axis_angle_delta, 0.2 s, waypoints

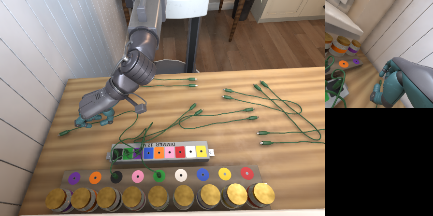R 737 -112 110, 12 -28 -95, 49 -82 30, 7, tips 18 29 104, 18 66 105, 6 36 86, -8 31 78, -18 32 70. Base. Camera 964 145 582, -55 -11 -83, -13 99 -5

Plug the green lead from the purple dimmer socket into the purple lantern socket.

position: -0.1 -0.6 -0.1; rotation: 0.39 -0.27 -0.88 4.2; gripper: 0.8; thumb: 0.0 0.0 0.0; index: 0.0 0.0 0.0; middle: 0.0 0.0 0.0; ring: 0.0 0.0 0.0; little: 0.0 0.0 0.1
base: 0.0 0.0 0.0
